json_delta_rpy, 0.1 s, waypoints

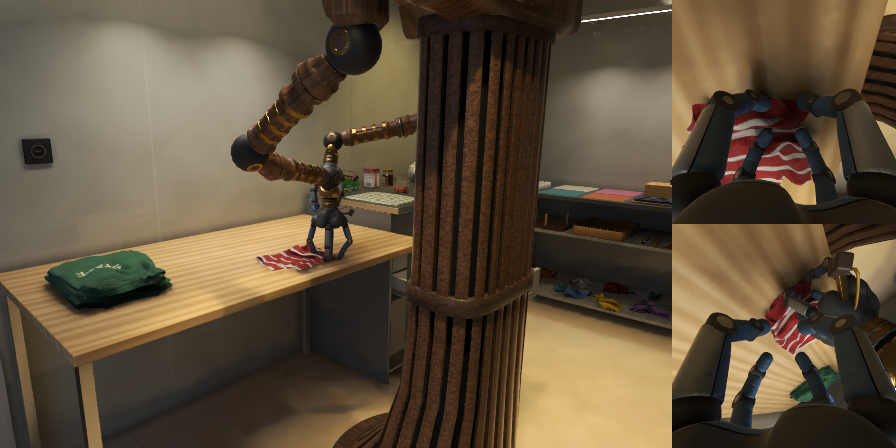R 638 -192 969, -22 40 -89, -6 91 42, 59, tips 0 -39 179, 39 0 179, 0 39 179, -39 0 179. L 531 -117 820, 0 0 -100, -75 -66 -1, 59, tips 0 39 179, 38 -1 179, 0 -39 179, -40 -1 180. Base. Camera -684 1067 1319, 69 -69 -22, -71 -71 0

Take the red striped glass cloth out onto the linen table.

{"right": {"position": {"x": -0.1, "y": -0.4, "z": 0.1}, "thumb": {"thumb_x": 0.0, "thumb_y": 0.4, "thumb_z": 0.0}, "index": {"index_x": -0.6, "index_y": 0.0, "index_z": -0.1}, "middle": {"middle_x": 0.0, "middle_y": -0.6, "middle_z": -0.1}, "ring": {"ring_x": 0.6, "ring_y": 0.0, "ring_z": -0.1}}, "left": {"position": {"x": -3.4, "y": -2.2, "z": -3.8}, "rotation": {"roll": 0.2, "pitch": 0.2, "yaw": -0.1}, "grip": 0.39, "thumb": {"thumb_x": 0.0, "thumb_y": 9.0, "thumb_z": 0.0}, "index": {"index_x": 13.0, "index_y": 1.0, "index_z": 1.0}, "middle": {"middle_x": 1.0, "middle_y": -11.0, "middle_z": 1.0}, "ring": {"ring_x": -9.0, "ring_y": 1.0, "ring_z": 0.0}}, "base": {"forward": 0.3, "left": 0.0, "turn_left": 0.0}}
